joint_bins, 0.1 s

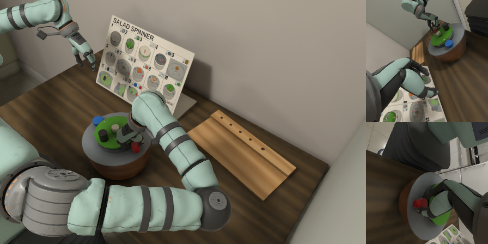R joints 57 58 -44 128 124 -97 -36, 357 -120 154, 33 2 -94, -69 69 -23, 12, tips 13 21 104, 13 54 105, 6 38 53. L joints 61 72 -40 106 134 -85 -12, 465 206 225, 0 0 -100, -17 99 0, 24, tips 13 -14 104, 13 -64 105, 6 -36 62. Torso joints 244. Base. Camera -8 -572 878, 54 40 -74, 62 -78 3

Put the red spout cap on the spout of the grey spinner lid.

128 128 128 127 128 128 127 0 128 128 128 128 128 128 128 128 128 128 128 128 128 128 128 128 76 128 128 128 128 128 128 128 128 128 128 128 128 128
